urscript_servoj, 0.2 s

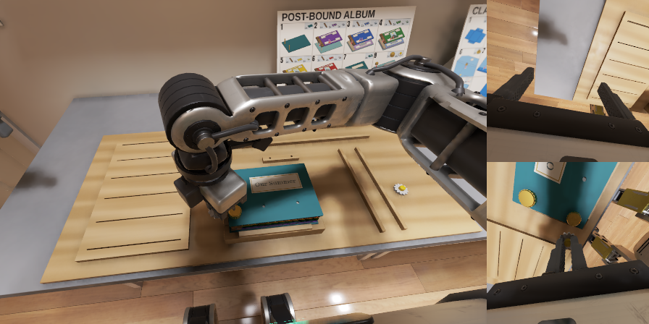R joints 77 11 -84 118 -100 99 160, 287 19 122, 1 0 -100, -82 -58 -1, 11. L joints 106 72 -97 89 -85 99 16, 434 435 215, 0 0 -100, -1 -100 0, 110. Torso joints 398. Base. Head -7 52. Camera 115 -9 464, 61 -8 -79, -12 -99 0
servoj([1.3519, 0.1998, -1.4616, 2.0548, -1.7409, 1.7264, 2.7840]) # right
rq_move(228) # right
servoj([1.8466, 1.2593, -1.6864, 1.5551, -1.4850, 1.7217, 0.2836]) # left
rq_move(0) # left
set_torso([0.398])
set_base([0.000, 0.000, 0.0000])
set_head([-0.1229, 0.9045])

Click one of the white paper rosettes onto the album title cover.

servoj([1.4526, 0.3553, -1.4264, 2.1770, -1.6082, 1.7220, 2.7663]) # right
rq_move(255) # right
servoj([1.8466, 1.2587, -1.6863, 1.5561, -1.4855, 1.7219, 0.2851]) # left
